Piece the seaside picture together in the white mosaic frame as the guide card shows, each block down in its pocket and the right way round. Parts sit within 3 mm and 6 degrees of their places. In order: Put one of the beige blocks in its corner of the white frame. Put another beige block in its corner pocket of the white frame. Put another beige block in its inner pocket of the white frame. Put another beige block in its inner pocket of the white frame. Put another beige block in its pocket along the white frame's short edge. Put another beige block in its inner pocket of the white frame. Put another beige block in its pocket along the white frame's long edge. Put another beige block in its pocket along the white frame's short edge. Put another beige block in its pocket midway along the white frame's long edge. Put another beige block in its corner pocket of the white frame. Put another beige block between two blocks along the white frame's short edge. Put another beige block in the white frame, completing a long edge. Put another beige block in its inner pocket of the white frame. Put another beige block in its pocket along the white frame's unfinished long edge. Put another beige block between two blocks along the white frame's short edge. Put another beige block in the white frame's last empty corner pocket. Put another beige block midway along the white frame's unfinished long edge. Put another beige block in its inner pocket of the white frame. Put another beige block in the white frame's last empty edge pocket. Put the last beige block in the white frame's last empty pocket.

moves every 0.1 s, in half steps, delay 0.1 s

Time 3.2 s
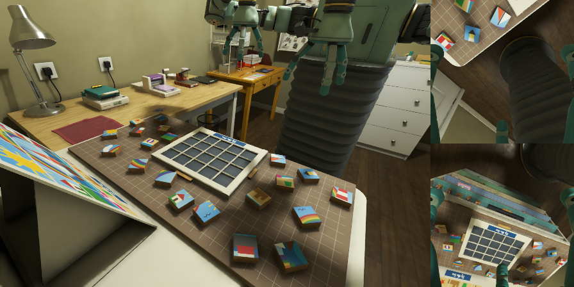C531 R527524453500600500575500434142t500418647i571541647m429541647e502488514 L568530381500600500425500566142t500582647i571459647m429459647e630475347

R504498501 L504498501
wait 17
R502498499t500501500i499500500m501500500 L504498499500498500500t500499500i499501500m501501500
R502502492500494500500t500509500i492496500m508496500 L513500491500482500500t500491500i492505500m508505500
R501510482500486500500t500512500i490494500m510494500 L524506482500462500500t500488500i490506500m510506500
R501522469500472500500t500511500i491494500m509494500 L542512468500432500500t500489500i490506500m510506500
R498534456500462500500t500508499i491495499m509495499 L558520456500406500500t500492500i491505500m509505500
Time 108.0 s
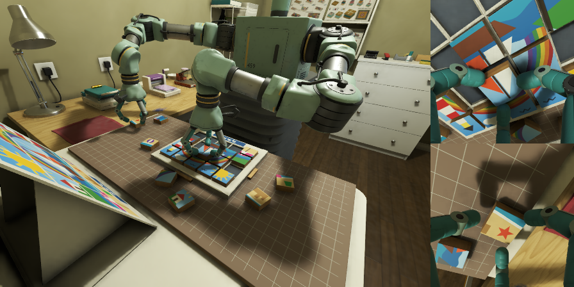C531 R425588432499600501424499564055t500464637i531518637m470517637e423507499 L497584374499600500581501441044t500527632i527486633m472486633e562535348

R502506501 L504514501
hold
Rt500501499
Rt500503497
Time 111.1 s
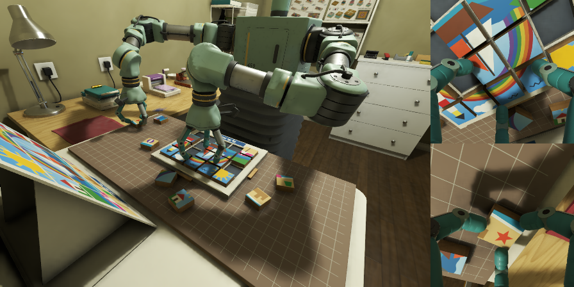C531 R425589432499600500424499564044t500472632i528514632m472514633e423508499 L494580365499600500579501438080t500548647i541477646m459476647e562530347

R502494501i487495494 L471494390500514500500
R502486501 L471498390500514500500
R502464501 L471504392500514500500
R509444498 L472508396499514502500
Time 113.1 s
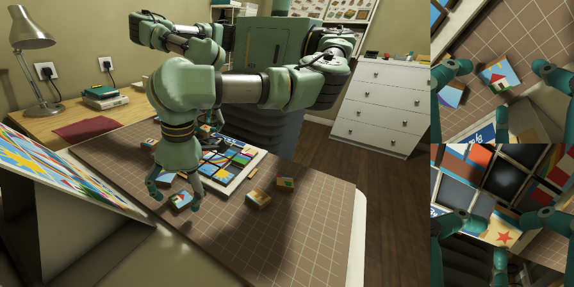C531 R496580403498600502419497558043t500473632i528514632m473514632e442507441 L485583330499600501568501427080t500548647i541476646m459476647e553524351

hold
R501498502
hold
Ri486496493m514498494
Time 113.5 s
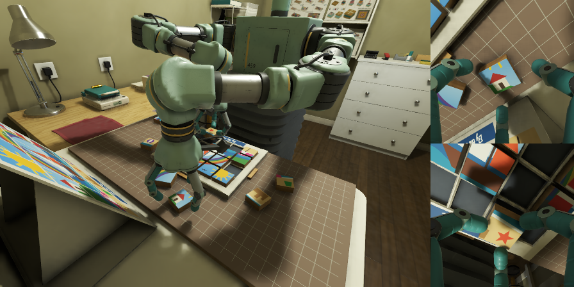C531 R501582401499600501418498557043t500473632i528514633m473514633e444509438 L485583330499600501568501427080t500548647i541476646m459476647e553524351

Rt500503498
hold
R499498504 L501498504
hold
hold
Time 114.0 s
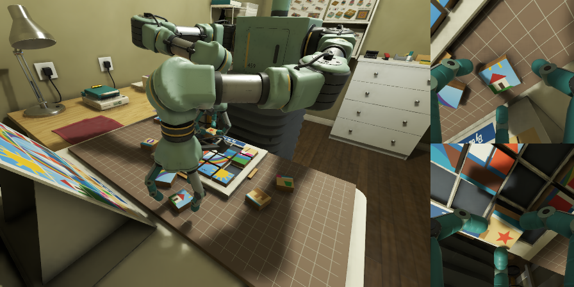C531 R501582401499600501418498557043t500473632i528514633m473514633e444509438 L485583330499600501568501427080t500548647i541476646m459476647e553524351

hold
R501500502t500502499 L501498502t500499500i499500500m501501500
R502508501499502502500m514499494 L501512504t500491495i492504494m508505494
R502520501 L500528506t500488490i489506490m510506490
R500524500 L500534506t500488489i489506488m511506488
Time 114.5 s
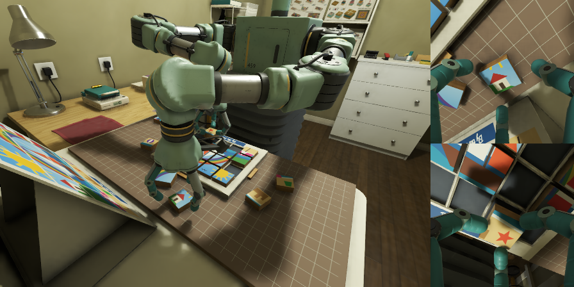C531 R501582402499600501418498557043t500473632i528514633m473514633e444509438 L485584330499600501568501427076t500546646i540477646m460477646e553524351

R500522500 L501528504t500493492i496503494m504503494
R499516502m514498494 L501516502t500498497i497502495m504502495
R501512502
Ri485497493
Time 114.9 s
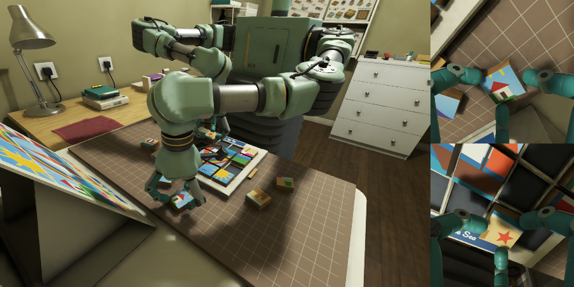C531 R501586401498600501418498558043t500473632i528514633m473514633e445511438 L484589331499600501568501427052t500534635i530483635m471483635e553527351

Lt500499498i499500499
Lt500498499i498501499m501501499
Lt500498501i495503498m505503498
Lt500496502i492504497m508505497
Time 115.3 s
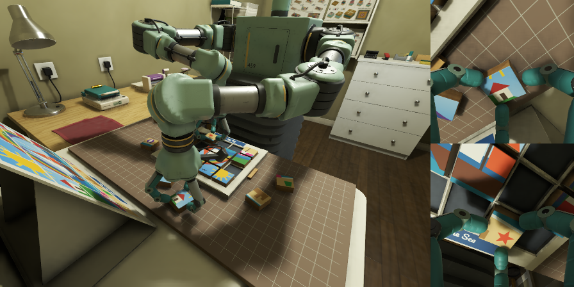C531 R501587401498600501418498558043t500473632i528513632m473514633e445512438 L484589331499600501568501427050t500534634i528484633m472484633e553527351

Lt500502502i500499500m500499500
Lt500500497
Rt500501500i487496494m512496495 Lt500501497i498498500m502498499
Ri494499498m506499498 Lt500496497i494503498m506503498
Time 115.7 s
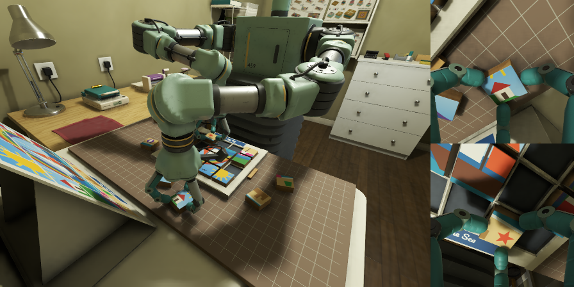C531 R501587401498600501418498558043t500473632i528513632m472514633e445512438 L484589331499600501568501427048t500532636i528485633m472486633e553527351

Rt500499500i501500500m500501500 Lt500493497i490506495m511506495
R499496502t500498500i502501502m499501501 Lt500491497i487507494m514508494
R501490502t500497500i503502504m497502503 Lt500494498
R501478502t500496501i504503505m496502504
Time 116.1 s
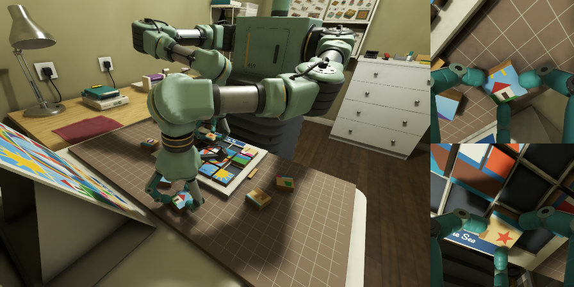C531 R501587401498600501418498558044t500472632i528513633m472514633e445512438 L484589331499600501568501427045t500529632i528486633m472486633e553527351

R501464502t500495505i508505511m492505510 Lm514505493
R490462499t500485514i511508511m491507510 L501496502
R474468497500498500500t500485513m491506509 L501492502i486505494
R448478493500494500500i505505503m494505504 L501476502
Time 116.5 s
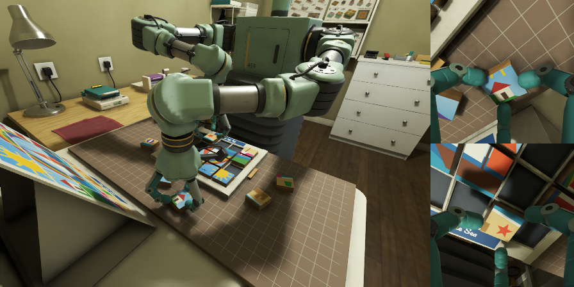C531 R500584401498600501418498558057t500467635i535518641m466518640e444509438 L484589331499600501568501427044t500528633i528486633m473487633e553527351

R422482490500492500500t500495502i501502501m497502502 L501454502
R402484486500490500500 L507442506500512500500
R392486486500488500500t500498500 L513444512500528500500
R390490485500488500500 L524460524502558501500
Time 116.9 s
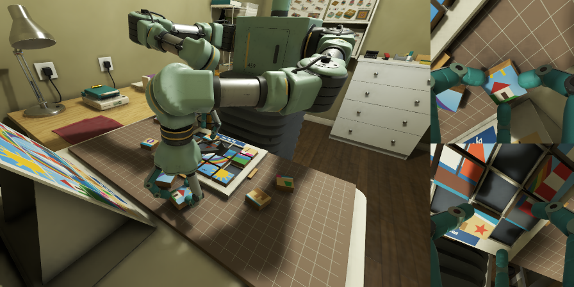C531 R492580400498600501417498555078t500454647i542523646m459524646e440506444 L484585330499600501568501427044t500529633i528486633m473487633e553524351

R390494483500488500500 L535474531502584501500
R392498484500488500500 L543484537502604501500
R392502484500488500500 L549488541500614500500
R392506484498488499500 L549490541500618500500e542490479
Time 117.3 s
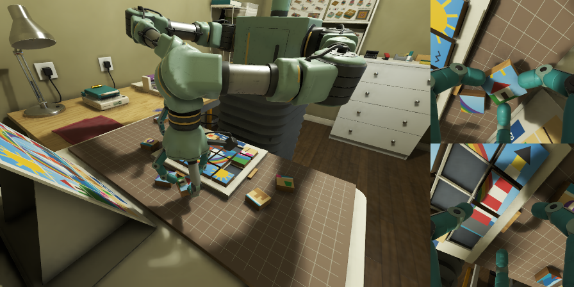C531 R472579396499600501413498549080t500452647i542524647m458524647e435503453 L489579335499600502535502406044t500529633i528486633m473487633e559520347

R390508483498488499500 L549492541500618500500
R404514487498490499500 L549492541500618500500i486504493m514504493
R422518488499490502500 L549492541500618500500
R452516494499494502500 L548494543500618500500
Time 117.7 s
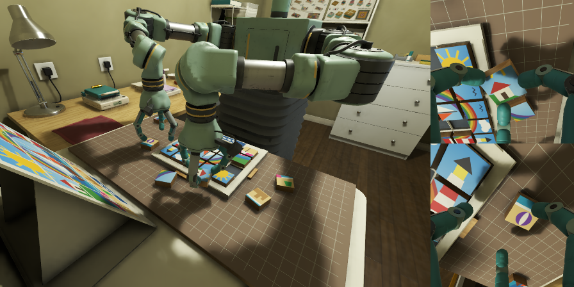C531 R455581393500600501410499543080t500452647i542524647m458524647e432504458 L496578341500600501470501405044t500528633i528486633m473487633e567518343

R476512497 L548496543502618501500
L549500541502618499500m514503493
L549502541501618498500
L549502541500618500500
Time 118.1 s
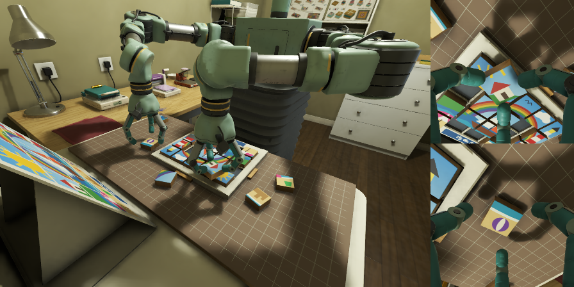C531 R448583392499600500409499541080t500452647i542524647m458524647e432506458 L503578348501600501418501443044t500528633i528486633m473487633e573514341

L548504543500618500500
L549504541500618500500m515503493
L548506543500618500500
L543510537500604500500i485503493
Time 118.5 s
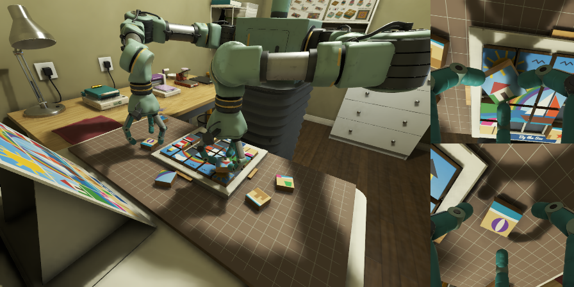C531 R448583392499600500409499541080t500452647i542524647m458524647e432506458 L510579353501600500400501496044t500528633i528486633m473487633e579511340

L533512530502584501500
L522512519502554499500t500496498
L512508510501530498500
L505502506500512500500
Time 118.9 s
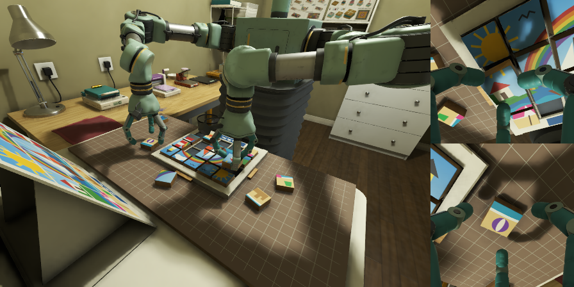C531 R448583392499600500409499541080t500452647i542524647m458524647e432506458 L517581359501600500415501553044t500528633i528486633m473486633e582509339

hold
hold
hold
R506514502t500506498i495497498m505497498 L502508501
R506528502500498500500t500511492i489494491m511494491 L502518501500498500500
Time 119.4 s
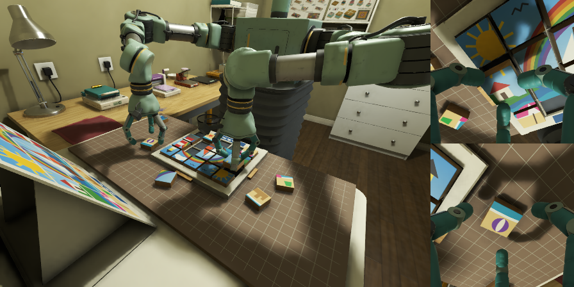C531 R448583392499600500409499541080t500452647i542524647m458524647e432506458 L517581360501600500418501558044t500528633i528486633m473486633e582509339

R508536502t500512490i489494490m511494490 L502524501
R504528501t500511488i490495488m510495488 L502522501
R501516502t500507497i498499500m502499500 L502516501
R501506502t500498502i499499497m501499497 L501512502
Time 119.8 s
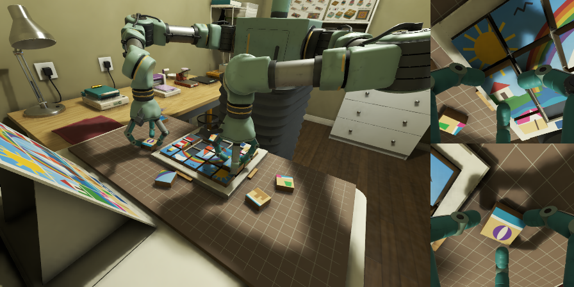C531 R449588392499600501408499540053t500465637i530517637m470517637e432509457 L517585359501600500418501557044t500528633i528486633m473486633e582511339

Rt500498501i499499498m501499498
Rt500499498 L501502502
Rt500503495 Lt500497499
Rt500503499i498499500m502499500
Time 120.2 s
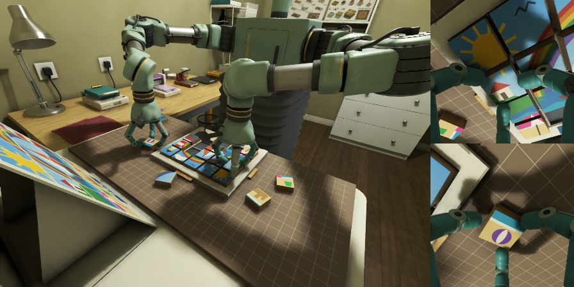C531 R449589392499600501408499540050t500466636i528516634m472516634e432509457 L517587360501600500418501557044t500528633i528486633m473486633e582512339

Rt500502502i496498499m504498499 Lm515503493
Ri494497497m506497497
Rt500503499i493497496m507497496 Lt500498499i492501497m508502497
Ri492497496m508497496 Lt500500499i499500500m501500500
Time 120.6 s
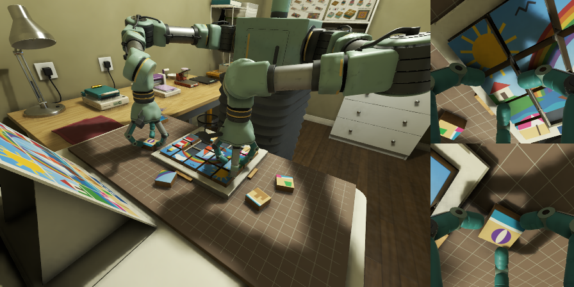C531 R449589392499600500408499540047t500468636i528515634m472515634e432509457 L517587360501600500418501557044t500528633i528486633m473486633e582512339

Rt500503497i492497496 L501496502t500502500i501499501m499499500
Rt500503499i491497496m509497496 L501492502t500503500i503498502m497498501
Rt500503499i490497495m510497495 L501482502t500505502i504498504m496498503
Ri489497495m511496495 L502466501t500505504i507496509m493496508
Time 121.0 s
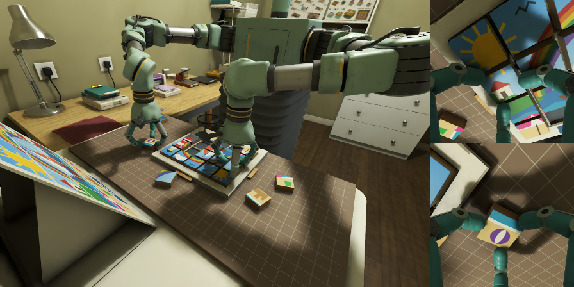C531 R449589392499600500408499540045t500470634i528513633m472514633e432509457 L517586360501600500418501557046t500529632i529486634m472486633e582512339

Rt500504498i488496494m512496494 L506462495498502499500t500512512i509493511m488492513
R501494502i487496494m513495494 L511468484498506499500t500514512i508494508m490493510
R501480502 L520480466498512499500i506495505m493495506
R502458501 L530486446500518500500i503497502
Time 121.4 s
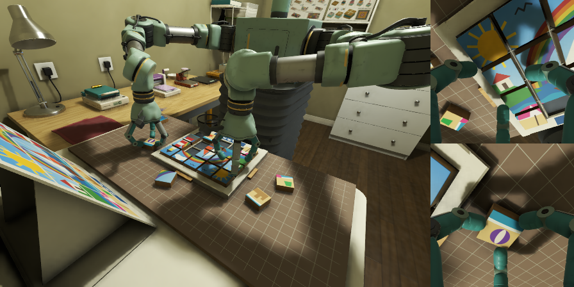C531 R449589392499600500408499540045t500471634i528513633m472513633e432509457 L518582359501600499418502558071t500541643i539479644m460478645e583509339

R512442503500502500500t500504499 L537490429500522500500
R530442511500504500500 L541492422500526500500t500501500
R560452523500508500500 L544496421500526500500m501499500
R591466537502512501500 L544500421500528500500t500501500
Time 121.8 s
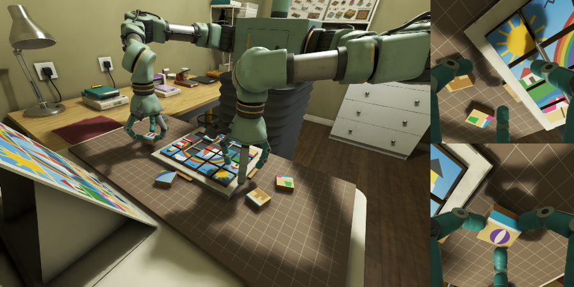C531 R450584392499600500409499540045t500471634i528513633m472513633e432505458 L522580351501600499424502565079t500546646i542476646m458477647e590507338

R616478546502516501500 L539506428500524500500t500501500
R629488552502518501500 L532516440498520499500
R635496553500518500500i487496493m513496493 L522516460498514499500
R634504555500518500500 L512512481
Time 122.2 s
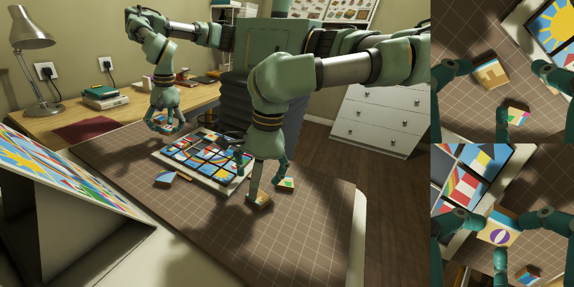C531 R466578399498600501412498547045t500471634i528513633m472513633e433502457 L529581337501600499435501576080t500548646i542476646m458476647e597506338

R621512549501516498500
R599518541501514498500
R567518528501510498500
R537512517
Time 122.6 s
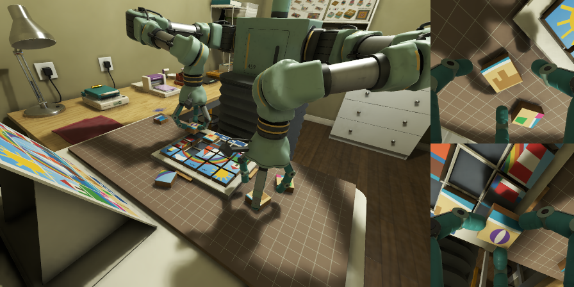C531 R486580407498600501417498555045t500471634i528513633m472513633e436505451 L531583334501600498438502578080t500548646i542476646m458475647e598507338

Rm514496493
hold
L499496502
R501498502i486497493
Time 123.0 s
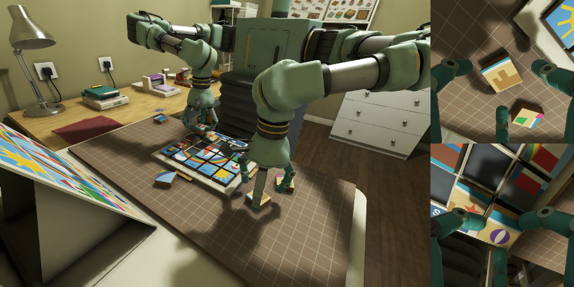C531 R490581408499600501418498557045t500471634i528513633m472513633e437507449 L531583334501600498438502578080t500548646i542476646m458475647e598507338

R501500502 L499500502t500496500i496502500m503502500
R499508504 L499514502t500490493i490506491m510506491
R496518505498498499500m514497493 L497530503502502501500t500488490i490506490m510506490
R496522507 L499534502t500489488i490506487m510506487
R496522505 L499528502t500492495i498501500m502501500
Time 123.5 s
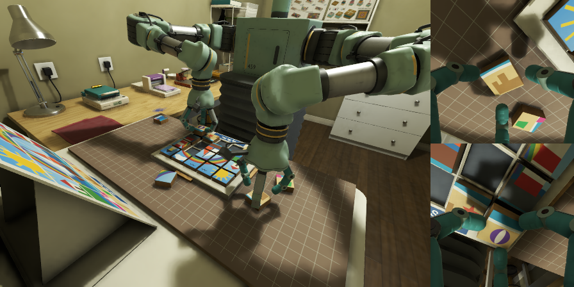C531 R490583409499600501418499557045t500471634i528513633m472513633e437508449 L530586334501600499438502578058t500537639i532482638m468481639e598508338

R499516504t500503499 L499516502499500502500t500497501i495503500m505503500
R499512502499500502500 Lt500502501i498501497m502501497
R501508502 Lt500502499i498501495
L501498502t500500496i503498501m497498501
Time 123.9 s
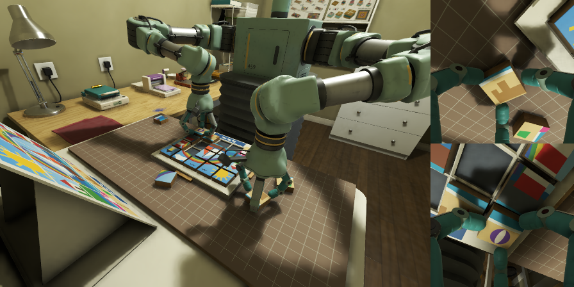C531 R490586409499600501418499557045t500471634i528513633m472514633e436510450 L530589334501600499438501579050t500533637i528484637m471484637e598511338

Rt500503500 Lt500497498i499500500m501500500
Lt500496500i493504497m507504497
Lt500494500i487507493m513507493
Rm515496493 Lt500500499i501499500m499499500
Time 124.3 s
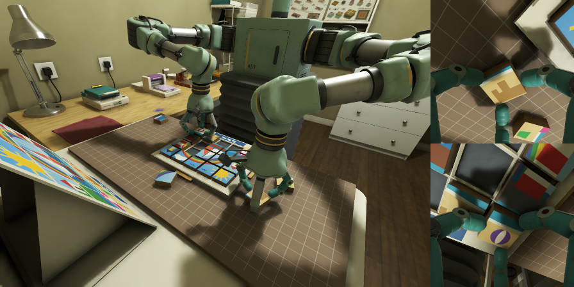C531 R490586409499600500418499557045t500471634i528514633m472514633e436510449 L530589334500600499438501579047t500531634i528485634m472485634e598511338

Lt500501499i498499499m502500499
R499498502500500500500 Lt500498498i494501498m506502498
Lt500496499i492504497m508504497
Lt500496499
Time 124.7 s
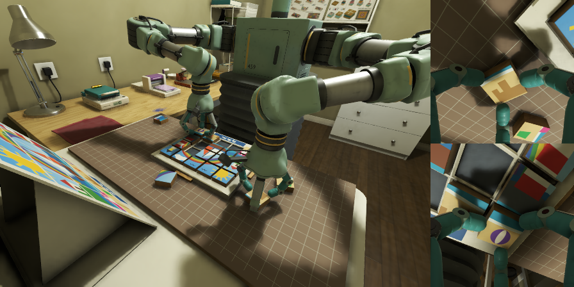C531 R490586409499600500418499557045t500471634i528514633m472514633e436510450 L530589334500600499438501579047t500531633i528485634m472485634e598511338

Lt500497498i492504496m508503496
hold
Li491503496
R501498502
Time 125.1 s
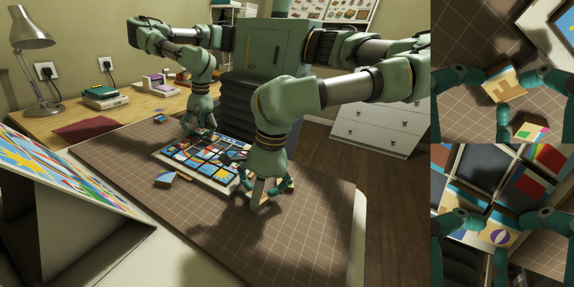C531 R490586409499600500418499557045t500471634i528514633m472514633e436510450 L530589334500600499438501579045t500529633i528486634m473486634e598511338

Lt500497499
hold
Rt500501500i491498496m509498496 Lt500499500i494501497m506502498
R499500502t500501500i498500499m502500499 Lt500500501i495500498m504501498
Rt500499500i501501500m499501500 Lt500501501i497500499m503500499
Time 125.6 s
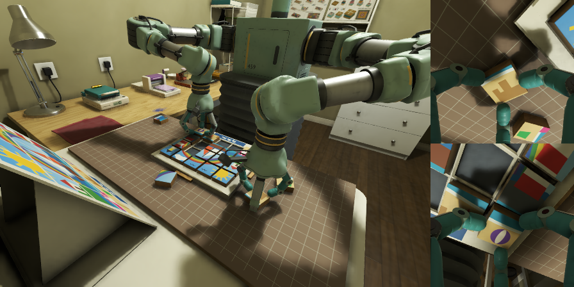C531 R490586409499600500418499557045t500471635i528514633m472514633e436510450 L530589334500600499438501579045t500529633i528486634m472486634e598511338

R499496502t500497500i502501502m497501502 Li498499499m502499499
R501486502t500495500i504502504m496502504 Lt500502500
R501470502t500493503i506503507m494503507 Li499499499m501499499
R501462502t500491507i504503506m496503506 Li500499499m500499499
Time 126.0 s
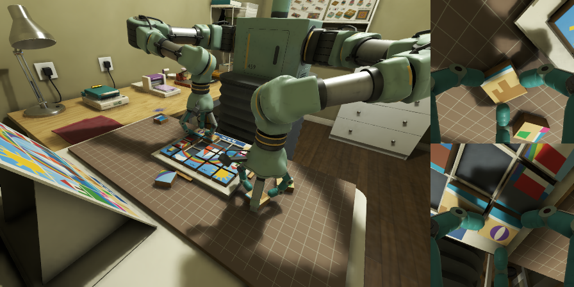C531 R490585409499600500418499557051t500468634i531516635m469516635e436510450 L530589334500600499438501579047t500531633i528485633m472485634e598511338

Rt500495505i502503504m498503504
hold
Rt500498501
R499496502t500501500
